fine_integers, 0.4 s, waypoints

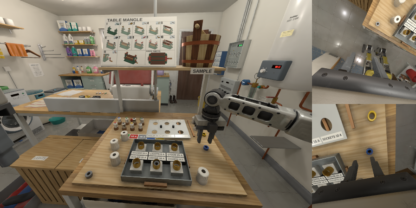R 458 -308 77, 0 1 -100, -24 -97 -1, 38. L 305 242 266, 0 1 -100, 0 -100 -1, 50. Base. Head -11 23. Camera 131 -17 423, 90 -17 -40, -19 -98 0
45806,-30752,7744,-31112,3849,84,3769,30541,24180,26598,-31364,7,-17,4973,0,0,0,-1875,4097

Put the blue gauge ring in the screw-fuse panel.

46442,-33326,6824,-31121,3851,-66,3769,30542,24197,26586,-31361,6,-12,4974,-3,0,0,-1875,4097
